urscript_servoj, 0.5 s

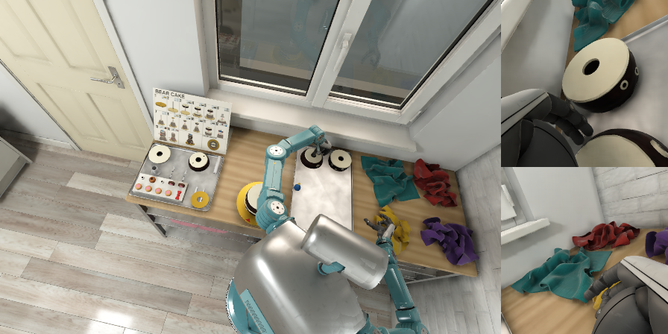R joints 60 32 -72 106 9 -46 125, 573 6 104, 25 81 -53, 96 -30 -1, 52, tips 15 1 124, 15 92 125, 6 44 74. L joints 76 51 -69 55 85 -54 -16, 628 446 40, -11 3 -99, -96 25 11, 51, tips 15 -13 125, 24 -79 125, 6 -79 125. Torso joints 259. Base. Camera -211 61 1263, 33 37 -87, 83 -56 7
servoj([1.0500, 0.5579, -1.2581, 1.8519, 0.1573, -0.8017, 2.1827]) # right
rq_move(118) # right
set_thumb([0.015, 0.001, 0.124]) # right
set_index([0.015, 0.092, 0.125]) # right
set_middle([0.006, 0.044, 0.074]) # right
servoj([1.3322, 0.8976, -1.2078, 0.9564, 1.4846, -0.9413, -0.2793]) # left
rq_move(119) # left
set_thumb([0.015, -0.013, 0.125]) # left
set_index([0.024, -0.079, 0.125]) # left
set_middle([0.006, -0.079, 0.125]) # left
set_torso([0.259])
set_base([0.000, 0.000, 0.0000])

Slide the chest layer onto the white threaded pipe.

servoj([1.0498, 0.5583, -1.2579, 1.8518, 0.1573, -0.8008, 2.1828]) # right
servoj([1.3194, 0.9235, -1.2265, 1.0957, 1.4403, -0.9630, -0.2042]) # left
rq_move(183) # left
set_thumb([0.016, -0.026, 0.124]) # left
set_index([0.024, -0.071, 0.125]) # left
set_middle([0.006, -0.071, 0.124]) # left
